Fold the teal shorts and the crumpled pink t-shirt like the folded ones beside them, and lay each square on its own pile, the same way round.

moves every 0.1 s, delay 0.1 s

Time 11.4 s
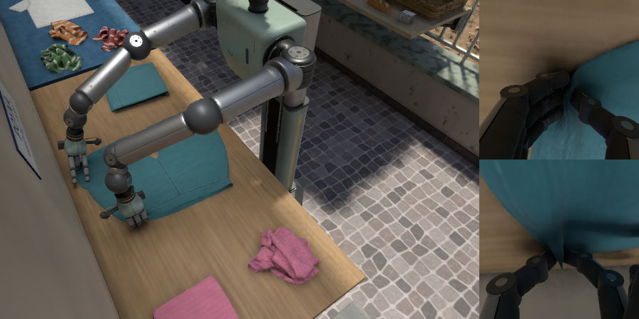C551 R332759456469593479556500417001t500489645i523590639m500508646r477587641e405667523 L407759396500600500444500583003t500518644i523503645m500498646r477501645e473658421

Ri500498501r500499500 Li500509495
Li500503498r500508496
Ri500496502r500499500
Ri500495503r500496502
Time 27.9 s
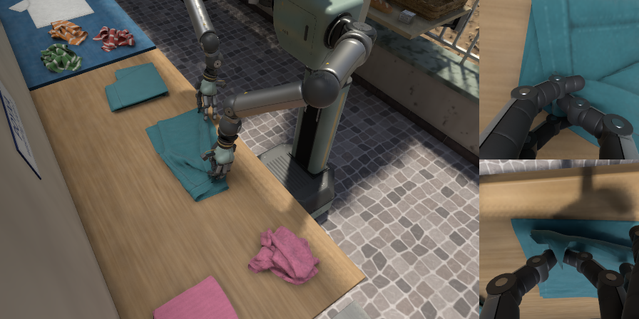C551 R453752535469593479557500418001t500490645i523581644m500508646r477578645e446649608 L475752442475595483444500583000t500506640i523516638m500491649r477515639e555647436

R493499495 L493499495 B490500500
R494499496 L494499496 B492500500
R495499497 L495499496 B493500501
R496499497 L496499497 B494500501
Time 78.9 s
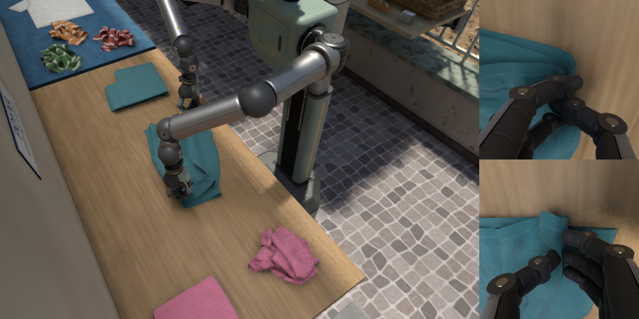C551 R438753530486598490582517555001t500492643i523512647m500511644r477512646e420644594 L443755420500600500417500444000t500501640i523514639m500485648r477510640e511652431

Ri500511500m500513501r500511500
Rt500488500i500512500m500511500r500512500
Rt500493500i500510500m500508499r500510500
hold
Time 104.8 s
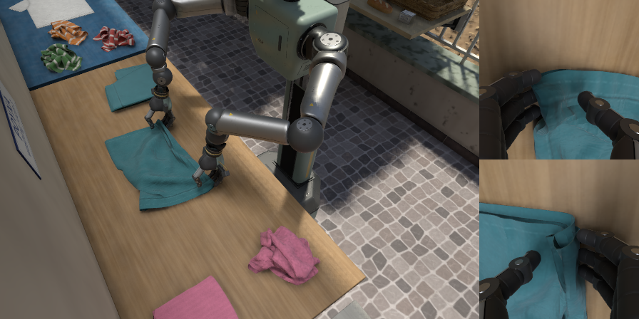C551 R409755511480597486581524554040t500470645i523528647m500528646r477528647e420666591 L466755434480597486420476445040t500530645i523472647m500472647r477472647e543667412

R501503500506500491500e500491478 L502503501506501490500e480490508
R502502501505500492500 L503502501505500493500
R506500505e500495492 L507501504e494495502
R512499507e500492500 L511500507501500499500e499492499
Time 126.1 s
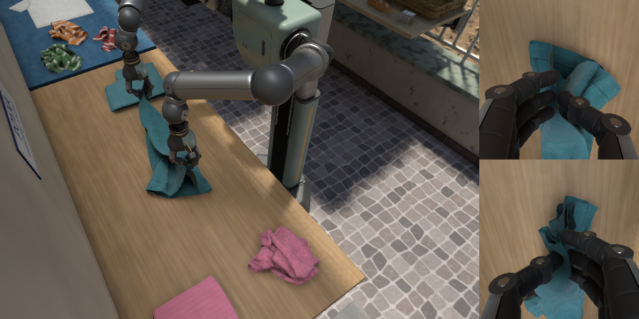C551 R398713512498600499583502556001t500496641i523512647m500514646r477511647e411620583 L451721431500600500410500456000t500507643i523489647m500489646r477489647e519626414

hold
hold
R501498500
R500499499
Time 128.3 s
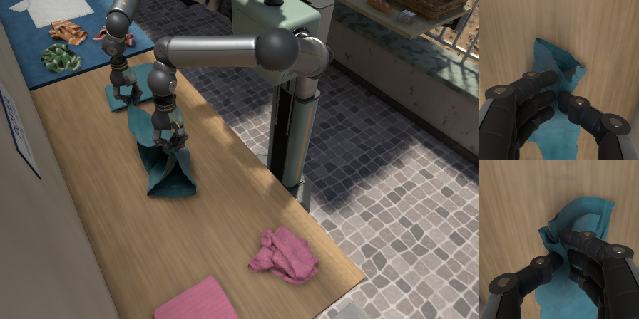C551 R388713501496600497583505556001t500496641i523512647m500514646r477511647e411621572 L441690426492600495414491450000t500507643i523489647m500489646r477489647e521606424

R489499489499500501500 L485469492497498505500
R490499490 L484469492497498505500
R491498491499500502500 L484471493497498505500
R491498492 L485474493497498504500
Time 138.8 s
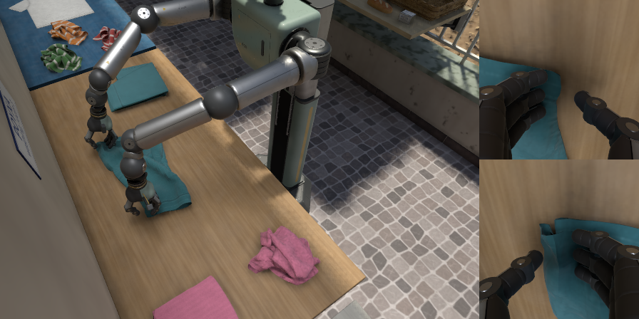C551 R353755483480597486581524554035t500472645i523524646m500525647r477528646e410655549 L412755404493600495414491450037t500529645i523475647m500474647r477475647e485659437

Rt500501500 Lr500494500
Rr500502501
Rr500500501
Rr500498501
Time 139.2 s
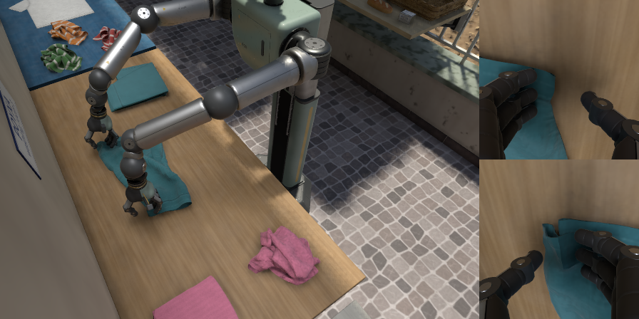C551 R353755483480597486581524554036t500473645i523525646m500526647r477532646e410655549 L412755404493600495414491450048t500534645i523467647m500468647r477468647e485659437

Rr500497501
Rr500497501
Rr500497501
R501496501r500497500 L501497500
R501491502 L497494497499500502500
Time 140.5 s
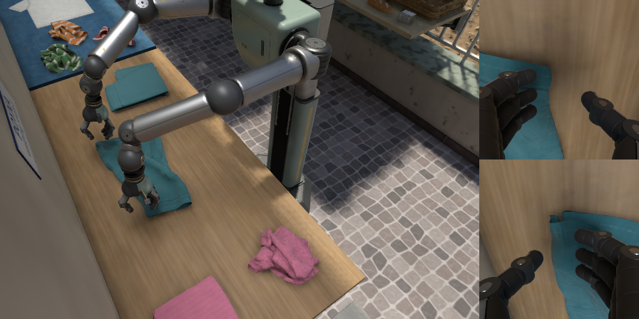C551 R354742485482598488581521555035t500473645i523525646m500526647r477526647e410646551 L413743402490599493415488450049t500534645i523467647m500468647r477467647e489650432

R521476508503500496500 L521473500502499498500
R524478508503500496500 L523475501502499498500
R526482509503500496500 L524479502502499498500
R525487509502500496500 L523485502501498498500
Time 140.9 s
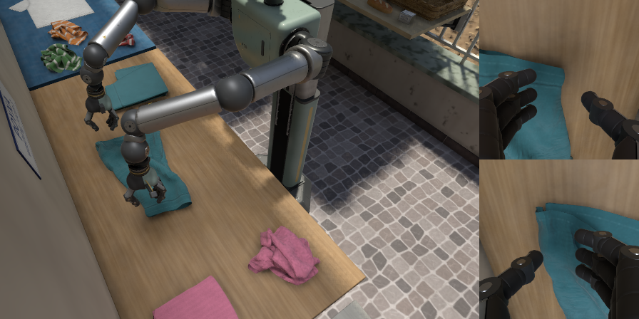C551 R362732488488599492582515555035t500473645i523525646m500526647r477526647e410638555 L421732402493600495415491448049t500534645i523467647m500468647r477467647e497640425

R524491508502500496500 L523489503501498498500
R524494508502500496500 L524491505502499498500
R525495505502500497500 L524492506502499498500
R525496505502500497500 L525493507501499498500
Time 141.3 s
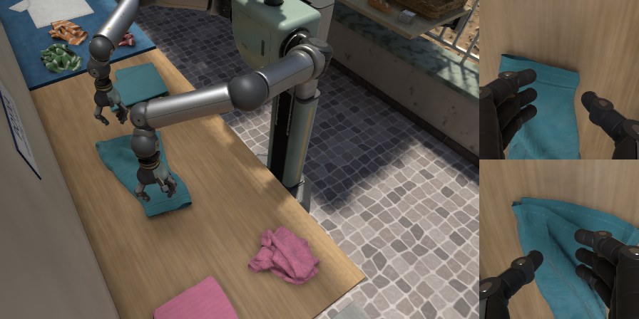C551 R373728491493600495583509556035t500473645i523525646m500526647r477526647e409634560 L431727403495600497416494446049t500534645i523467647m500468647r477467647e505635419

R525497505502500497500 L525493508501499498500
R524497504502500497500 L525495508501499498500
R523497503 L523496509501499498500
R521498503501500498500 L521497508
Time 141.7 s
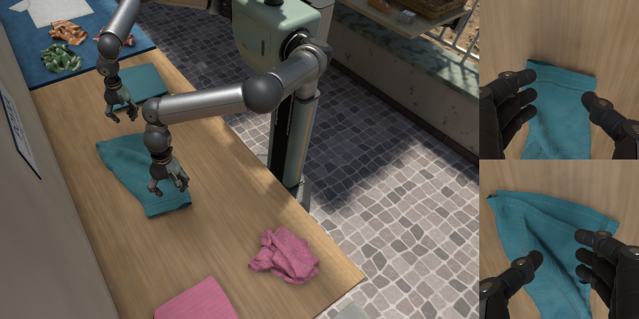C551 R383726493497600498583504556035t500473645i523525646m500526647r477526647e409633563 L441724406498600498417497445049t500534645i523467647m500468647r477467647e514632414

R519498503501500498500 L519498507501500499500
R517499503501500498500 L517499507
R512499502501500499500 L512499505501499499500
L506499503
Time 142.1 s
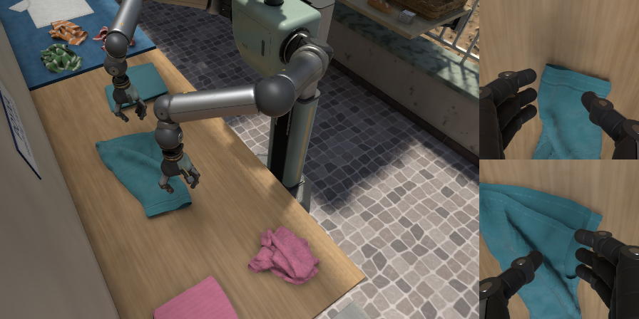C551 R391726494499600499583501556035t500473645i523525646m500526647r477526647e409632564 L449724409499600499417499444049t500534645i523467647m500468647r477467647e521632410

hold
hold
hold
hold
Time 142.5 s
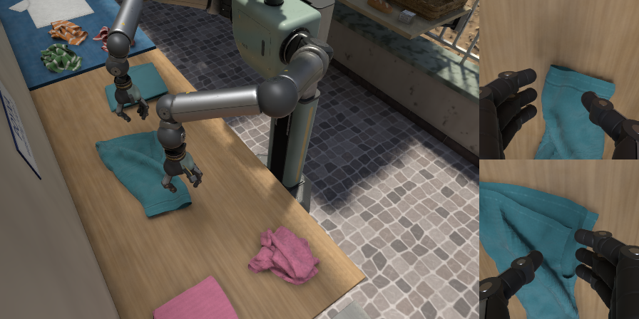C551 R392726494500600500583500556035t500473645i523525646m500526647r477526647e409632564 L450724409500600500417500444049t500534645i523467647m500468647r477467647e522632410

hold
L500499501
hold
L500499501
hold
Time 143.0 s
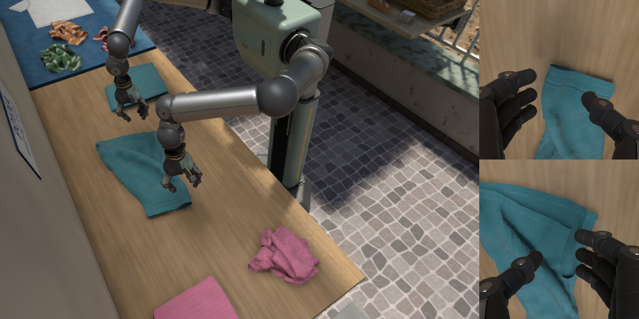C551 R392726494500600500583500556035t500473645i523525646m500526647r477526647e409632564 L450723409500600500417500444049t500534645i523467647m500468647r477467647e521632410

hold
R502503499500502500500
R502507497500504500500
R502509495500505500500
R502511493500505500500
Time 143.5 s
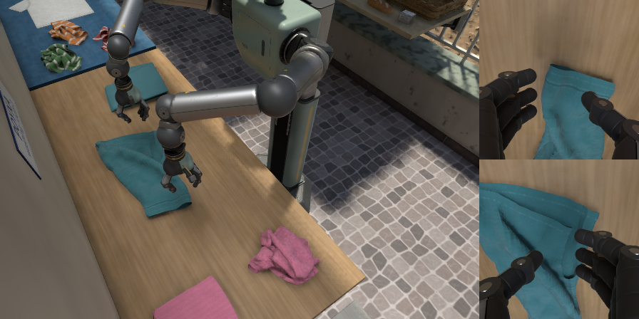C551 R393728493500600500585500553035t500473645i523525646m500526647r477526647e409634562 L450723409500600500417500444049t500534645i523467647m500468647r477467647e521632410

R502514493500506500500
R502515493500508500500
R502517493500509500500
R502518493499508500500
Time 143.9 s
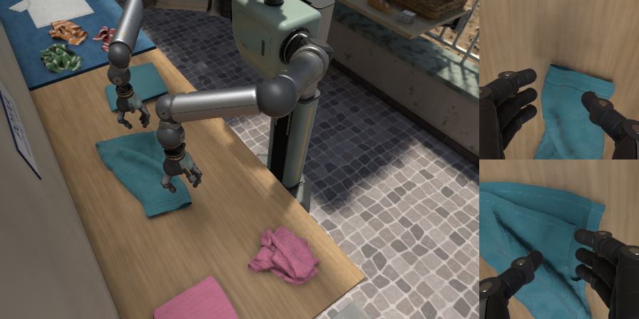C551 R393734490500600500589500545035t500473645i523525646m500526647r477526647e409637559 L450723409500600500417500444049t500534645i523467647m500468647r477467647e521632410

R502520494499508500500
R501520495500509500500
R502520496500508500500
R502520497500506501500
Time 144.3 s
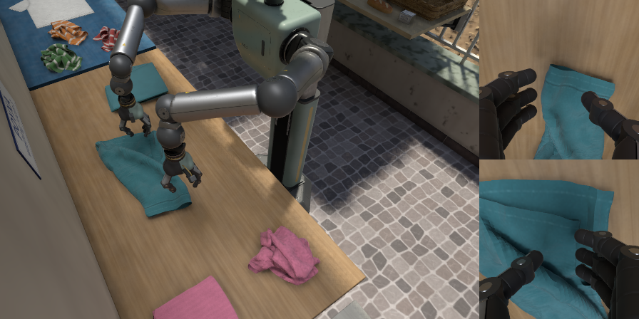C551 R394742487501600500594499533035t500473645i523525646m500526647r477526647e409644555 L450723409500600500417500444049t500534645i523467647m500468647r477467647e521632410

R502519498500504501500
R501519499500503500500
R501518499
R501516499499501500500
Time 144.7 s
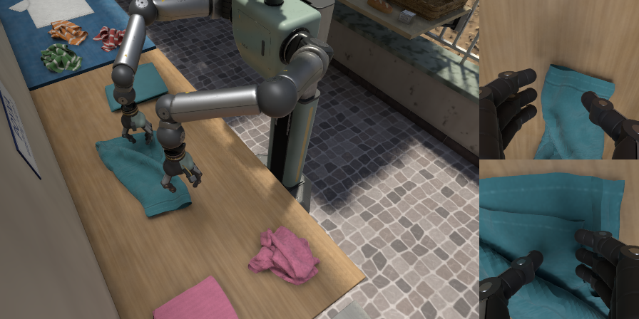C551 R394751485500600500597500526035t500473645i523525646m500526647r477526647e409650552 L450723409500600500417500444049t500534645i523467647m500468647r477467647e521632410

R501513500
R501510501500501501500
R501505501
R501501501
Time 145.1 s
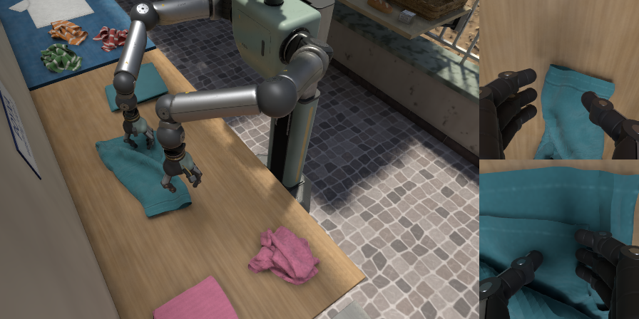C551 R394758485500600500597500524035t500473645i523525646m500526647r477526647e409654551 L450723409500600500417500444049t500534645i523467647m500468647r477467647e521632410

Rt500499500
hold
Rt500502500i500499500m500498500r500497500
Rt500506500i500495500m500494500r500494500
Rt500509500i500492500m500491500r500491500
Rt500512500i500489500m500489500r500489500
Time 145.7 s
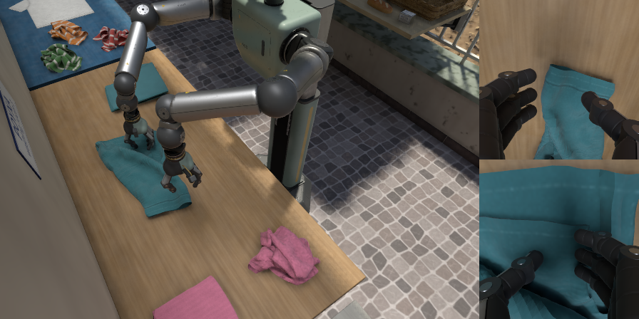C551 R394758485500600500597500524033t500474645i523524646m500524647r477523647e410654551 L450723409500600500417500444049t500534645i523467647m500468647r477467647e521632410

Rt500506500i500490500m500494500r500494500
Rt500506500i500495500m500494500r500494500
Rt500506498i500498499m500496499r500496499
Rt500518492i500493497m500490496r500489496
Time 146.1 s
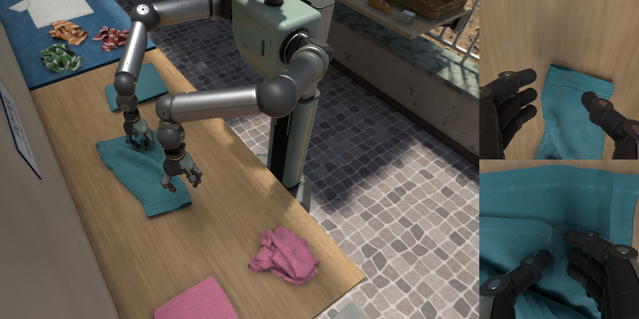C551 R394758485500600500597500524014t500483645i523514647m500515647r477514647e410654551 L450723409500600500417500444049t500534645i523467647m500468647r477467647e521632410

Rt500526487i500487495m500485494r500485494
Rt500519490i500490496m500489495r500489495
Rt500511495i500495499m500491498r500495499
Rt500506497i500501501m500492498r500499500
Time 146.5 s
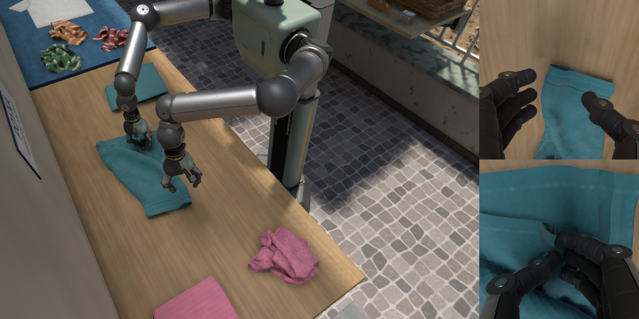C551 R394758485500600500597500524001t500493642i523506644m500511646r477505644e410654551 L450723409500600500417500444049t500534645i523467647m500468647r477467647e521632410

Rt500503499i500503502m500494499r500501501
Rt500501500i500504502m500495499r500502501
Rt500499501i500504502m500496499r500502501
Rt500499501m500497499r500502501
Rt500498501i500502501r500502501
Rt500498501i500502501
Rm500498500
Rt500498501r500501501
Rm500499500
Rt500509497i500501501m500491495r500504501
Rt500514493m500488493
Ri500501500
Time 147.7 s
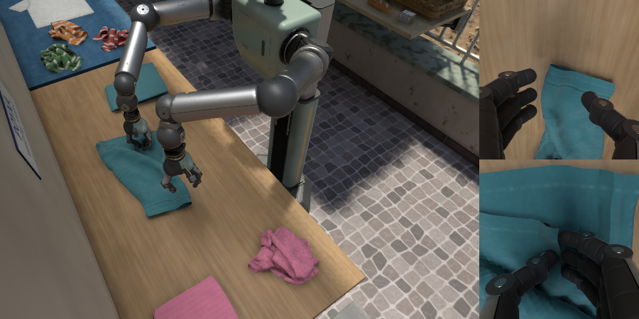C551 R394758485500600500597500524001t500491644i523510647m500510646r477509646e410654551 L450723409500600500417500444049t500534645i523467647m500468647r477467647e521632410

Rm500487493
Rm500486493
hold
Rm500485492
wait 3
R502495502m500484492
R502491503
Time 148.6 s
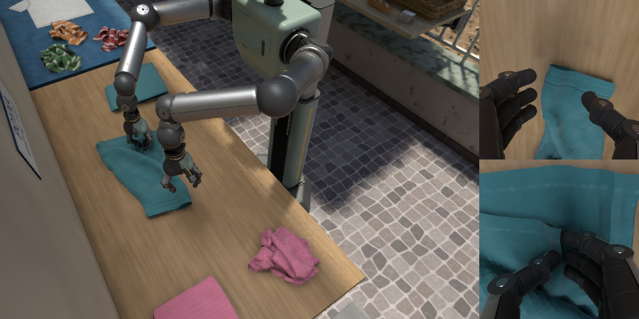C551 R394758485500600500597500524000t500493642i523511646m500511645r477511647e410654551 L450723409500600500417500444049t500534645i523467647m500468647r477467647e521632410

R502488504e500490501
R504487506e500490502
R505489507
R506493509
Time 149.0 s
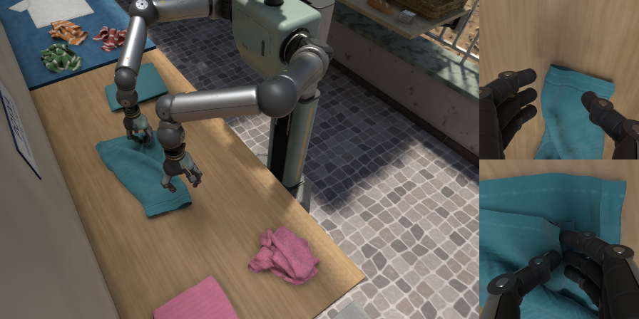C551 R395753486500600500597500524000t500493642i523511646m500511645r477511647e409650553 L450723409500600500417500444049t500534645i523467647m500468647r477467647e521632410

R507497512500500499500
R508498514
R509499516
R510499517
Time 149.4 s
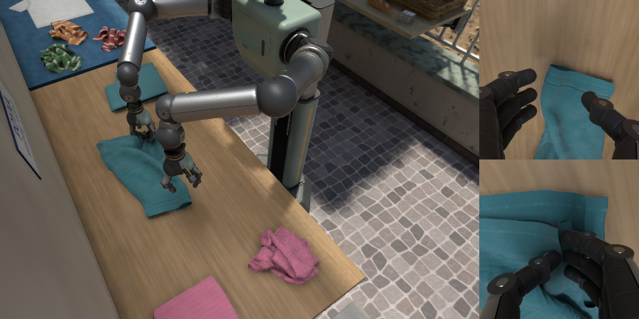C551 R399752492500600500597500524000t500493642i523511646m500511645r477511647e407649560 L450724409500600500417500444049t500534645i523467647m500468647r477467647e521632410

R510501515
R508502512
R507506509
R505509508
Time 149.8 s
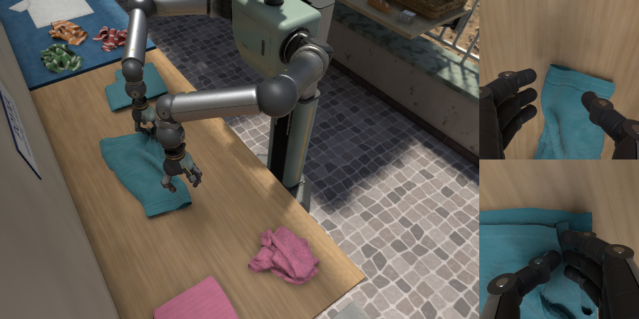C551 R402753497500600500597500524000t500493642i523511646m500511645r477511647e406649564 L450723409500600500417500444049t500534645i523467647m500468647r477467647e521632410

R504510506
R503508504
R503504503
hold
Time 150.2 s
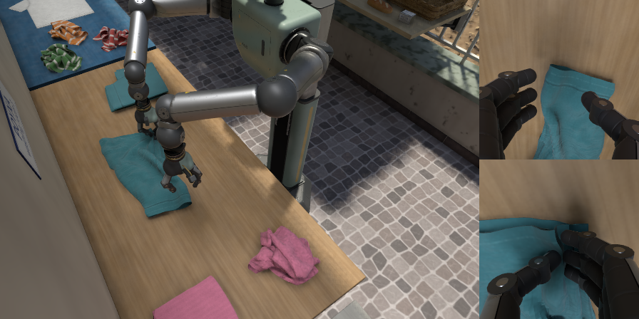C551 R403757499500600500597500524000t500493642i523511646m500511645r477511647e405651565 L450723409500600500417500444049t500534645i523467647m500468647r477467647e521632410

hold
hold
Rt500493502i500502500m500502502r500501500 L499503502500501500500t500501500i500499500m500499500r500499500
Rt500486503i500505500m500506502r500505500 L497506504500502500500
R500500501t500480503i500509500m500511502r500510499 L495509505500502500500
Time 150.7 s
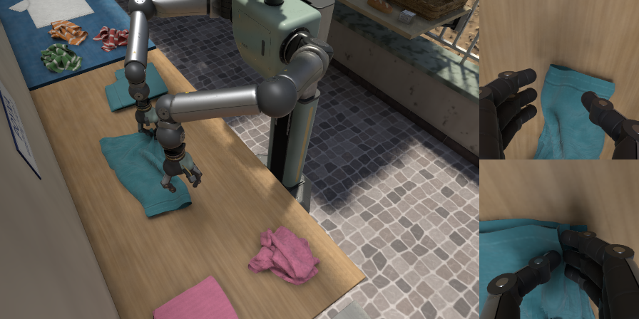C551 R403757499500600500597500524001t500493643i523511646m500511645r477512647e405651566 L450724410500600500417500444049t500534645i523467647m500467647r477467647e521632410

Rt500483502i500511501m500512501r500511500 L494511506500502500500t500501500m500499500
Rt500487500i500512500m500511500r500511500 L493514507500503500500
Rt500490499i500512500m500510499r500511500 L492515507500504500500
Rt500493500m500508500r500508500 L492516507500503500500
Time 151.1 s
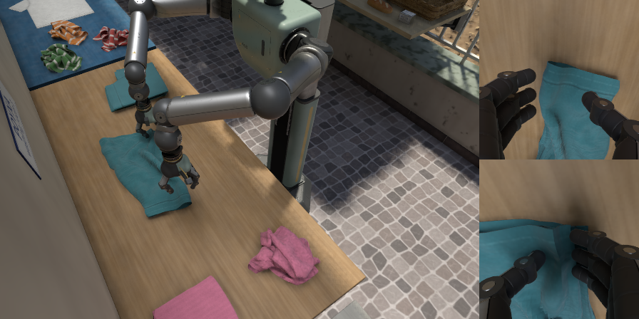C551 R403757499500600500597500524034t500473645i523524647m500524647r477524647e405652566 L446730412500600500415500448051t500535645i523466647m500467647r477467647e516636411

R501498501m500505500 L492516507499503500500e486507507
R501495501 L492515507499503501500e486507507
R501491501t500499500 L492514507500503501500e486508507
R501487500r500501500 L493513506500503500500e488509506
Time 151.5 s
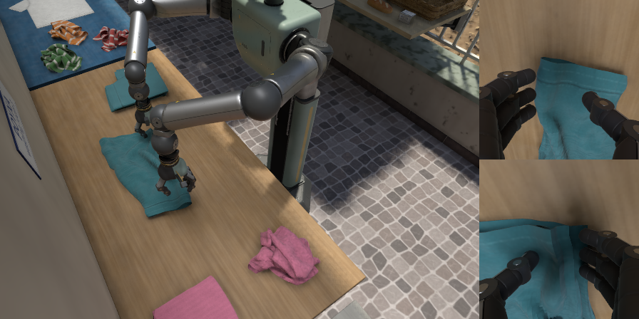C551 R403756499500600500597500524045t500468645i523530647m500530647r477530646e405651566 L442737415500600500412500452051t500535645i523466647m500466647r477467647e511638414

R501486500 L495513506500503500500
R501486501 L495510505500502500500
R501489501 L496508504500502500500
R501494501
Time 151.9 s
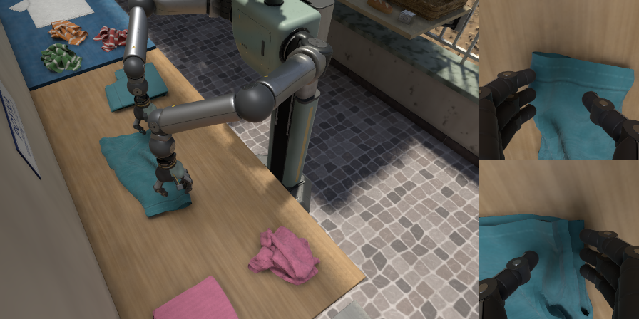C551 R403751499500600500597500524045t500468645i523531647m500531647r477531646e405648567 L440742416500600500411500455051t500535645i523466647m500466647r477467647e508641415

hold
R501499500
L501499501
hold
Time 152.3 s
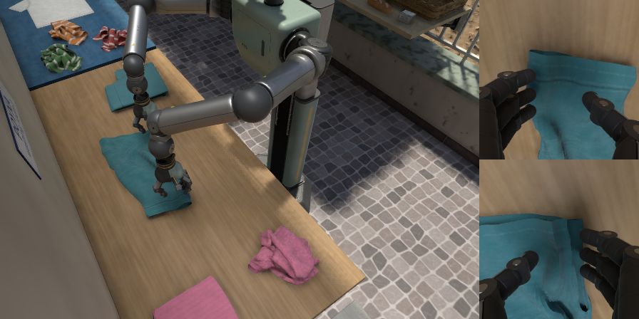C551 R403750499500600500597500524045t500468645i523531647m500531647r477531646e405648567 L439743417500600500410500456051t500535645i523466647m500466647r477467647e507642416

hold
R499501500 L501503502t500502500i500498500m500498500r500498500
R498503499 L501506502
R498505499 L502509503
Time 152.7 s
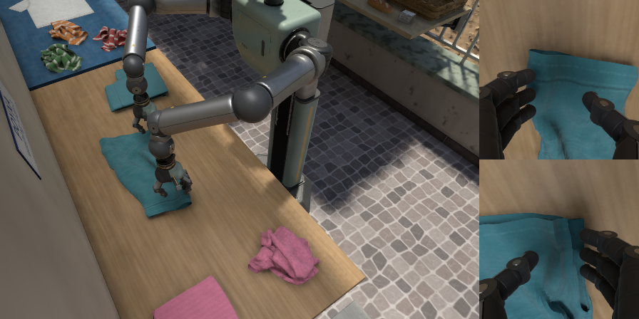C551 R402750499500600500597500524045t500468645i523531647m500531647r477531646e405648567 L439745418500600500410500456052t500536645i523466647m500466647r477466647e507642416

R497507499 L501511503
R498508499 L501514503
R499509500 L501515503
R499509500 L502515502
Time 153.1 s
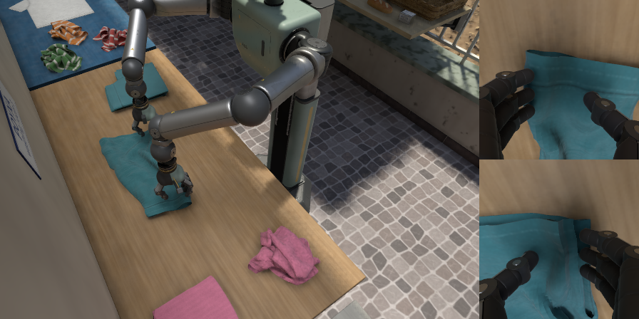C551 R401754498501600500597499524045t500468645i523531647m500531647r477531646e405650565 L439750418500600500410500456054t500537645i523465647m500465647r477465646e506645416

R500509501 L502515502
R501509501 L501514501
R501508501 L500512501
R501506500 L501510501
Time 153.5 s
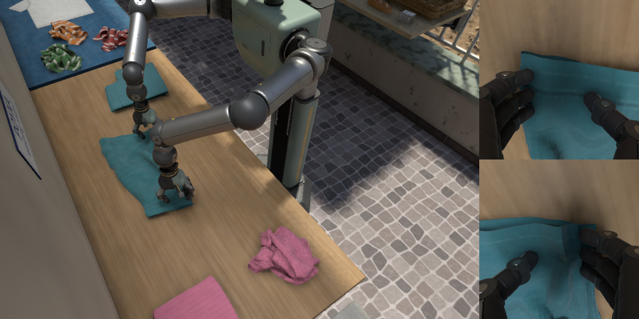C551 R401758498501600500597499524045t500468645i523531647m500531647r477531646e405652565 L439757419500600500410500456054t500537645i523465647m500465647r477465646e505649416

R501505500 L501508501
Re501500495 L502506501
Rt500499500
hold
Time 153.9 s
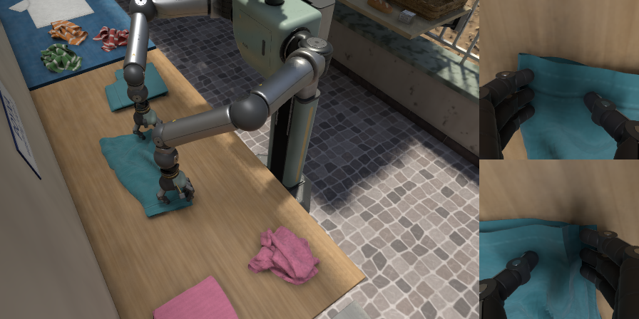C551 R401759498499600500597501524045t500468645i523530646m500531647r477531646e406652564 L439758419499600499410499456054t500537645i523465647m500465647r477465646e505651416

Ri500501500
hold
Rt500502501i500497500m500497500r500497500 Lt500498500i500503500m500503500r500503500
Rt500505501i500494500m500493500r500494500 Lt500494500i500506500m500507500r500506500
Rt500509501i500490500m500490500r500491500 Lt500491500i500509500m500510500r500509500
Rt500512500i500489500m500489500r500489500 Lt500488501i500511500m500512500r500511500
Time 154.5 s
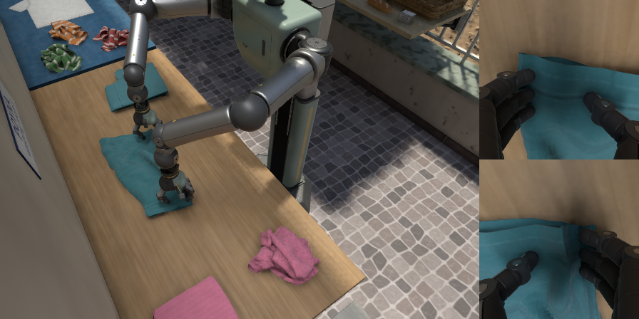C551 R401759498499600500597501524042t500469645i523529646m500529647r477529646e406652564 L439758419499600499410499456052t500536644i523467647m500466647r477466647e505651416

Rt500503500i500488500m500488500r500488500 Lt500501500i500512500m500512500r500512500
R503504502i500492500m500496500r500492500 Lt500503500i500512500m500513500r500512500
Rt500512496i500496498m500495498r500496498 Li500512500m500512500r500512500
Rt500526490i500491496m500490495r500491496 Lt500488498i500503498m500503498r500503498
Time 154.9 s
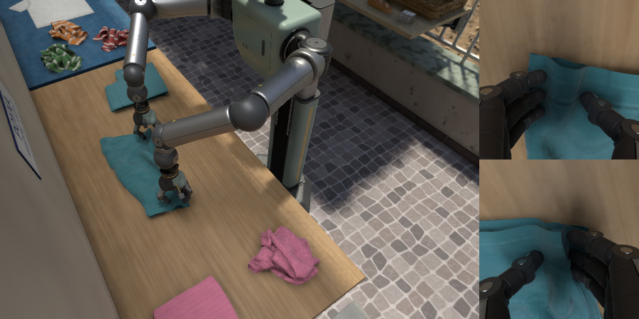C551 R401759498499600499597501524026t500473645i523516647m500517647r477517647e406652564 L439758419499600499410499456036t500533645i523479647m500479647r477479647e505651416

Rt500536483i500486494m500484493r500486494 L502505500t500473493i500507496m500508496r500507496
Rt500529486 Lt500462486i500512494m500513494r500512494
Rt500519491i500490497m500488497r500490497 Lt500468487i500512495m500513495r500512495
Rm500486496 Li500511497m500512496r500511497
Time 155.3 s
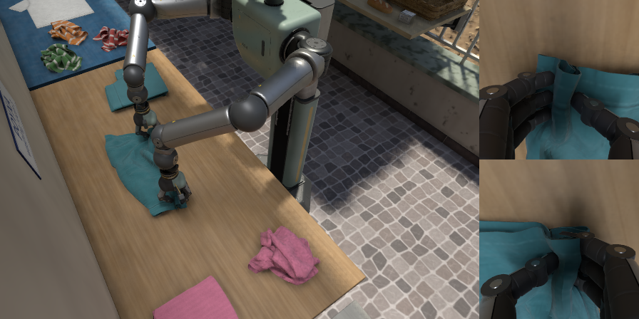C551 R401760498500600500597500524001t500493638i523507642m500512644r477508642e406653564 L438759419499600500410499456010t500516640i523488643m500488644r477488643e505651416

Rt500517491m500485495r500492497 Lt500481492i500511497m500514496r500510498
Rt500518490i500493497m500484494r500492497 Lt500481491
Rt500517491m500485495 Lt500480491i500511496m500515495r500510497
Rt500516492i500494498r500494498 Lt500479489i500512495m500516494r500510496
Rt500515492m500486495 Lr500510496
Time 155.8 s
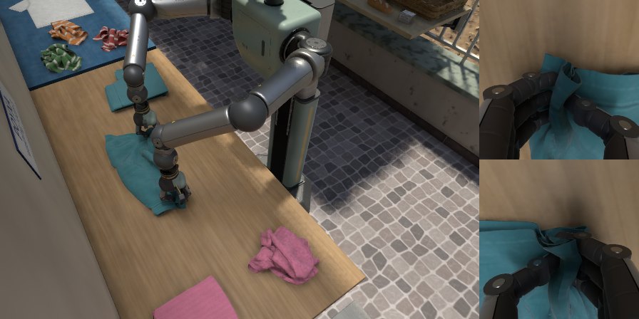C551 R401759498500600500597500524001t500493640i523505643m500512645r477506643e406653564 L439759419500600500410500456007t500512641i523491644m500488645r477492644e504651416

Rt500514493i500495498m500486495 Lt500478489i500512495r500510496
Rt500513494i500496498m500487496r500495498
Rt500511495i500497499m500488496r500496499 Li500512495
Rt500510496m500489497r500497499 Li500513495m500517494r500511496
Rt500508497i500498500r500497499 Lr500511495
Rt500507498i500499500m500490498r500498500
Rt500505499m500491498r500499500
Rt500504499i500499500m500492498 Lt500479490i500512495r500510496
Rt500502500i500501500m500493498r500499500 Lt500480490m500516494
Rt500500501i500502501m500495499r500501501 Li500511495m500515494r500509496
Rt500499501 Lt500481491
Rt500498501i500502501m500496499r500502501 Lr500508496
Rt500497502 Lt500494500i500497502m500506500r500496503
Ri500502501 Lt500483496m500515493
Rt500497502m500497500 Li500498501r500497502
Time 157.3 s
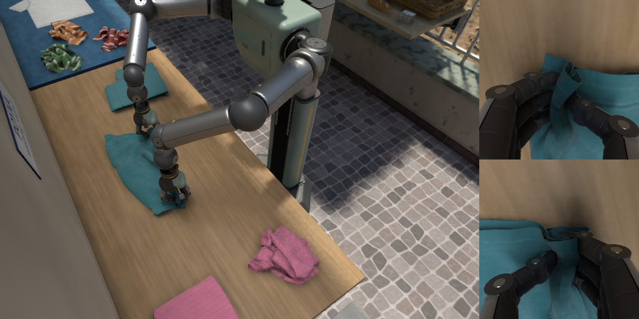C551 R401759498500600500597500524003t500491643i523508645m500511647r477509646e406652564 L439759419500600500410500456007t500513642i523491646m500488646r477492645e504651416

Lm500515493
Lt500485494
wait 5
Rt500502501i500503501m500495498r500502501
Rt500514494m500488494
hold
hold
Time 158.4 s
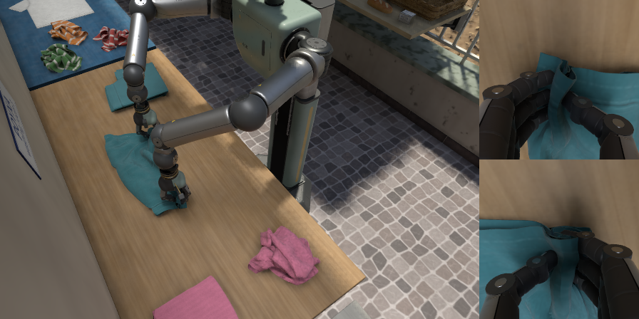C551 R401759498500600500597500524002t500491643i523510646m500511647r477510646e406652564 L438759419499600500410499456006t500510643i523487647m500486647r477488647e504651416

Rm500486493
hold
hold
Rm500485493
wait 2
R500496501500499500500 L503499500
R498490501500498500500 L503493500
R497484500500498500500 L501487499
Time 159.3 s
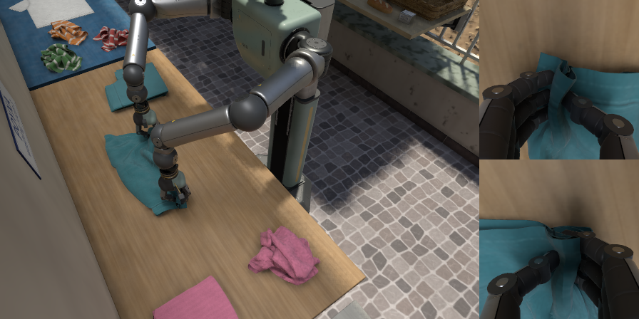C551 R401759498500600500597500525001t500493642i523511647m500512646r477511647e406652564 L439758418500600500410500456006t500510643i523486647m500486647r477488647e504651416

R496479500500498500500 L500481499
R495476499500497500500 L499478499
R494476498500496500500 L499477498
R491475498500496501500 L498475497500499501500
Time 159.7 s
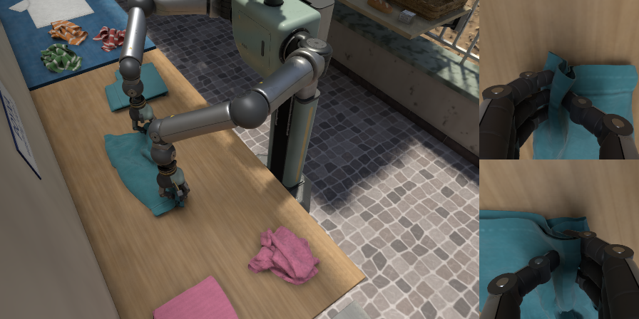C551 R399751498501600500596499529001t500493642i523511647m500512647r477511647e406647565 L438752418500600500410500456006t500510644i523486647m500486647r477487648e505647416

R490474498500496501500 L498475497
R489472497499496502500 L496473496499498501500e499484504
R487472496499496502500 L496471495498497502500
R485471495499496502500 L496470495
